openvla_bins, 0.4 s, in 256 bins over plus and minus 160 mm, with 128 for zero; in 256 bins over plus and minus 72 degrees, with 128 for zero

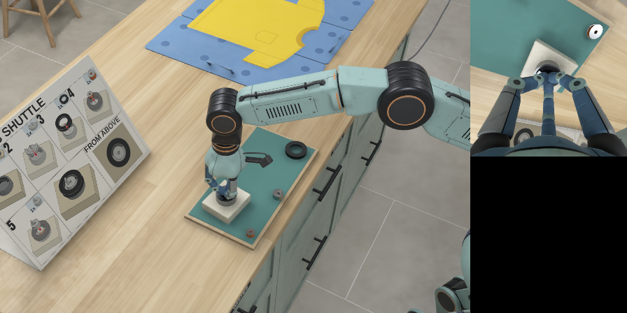R -21 79 1363, 0 68 74, -61 58 -54, 0, tips 0 -8 146, 6 3 146, -7 4 146. Base. Camera 1126, 0 -68 -74

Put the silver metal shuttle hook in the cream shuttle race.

128 128 128 128 128 128 8 128 120 132 137 133 132 118 134 133 128 128 128
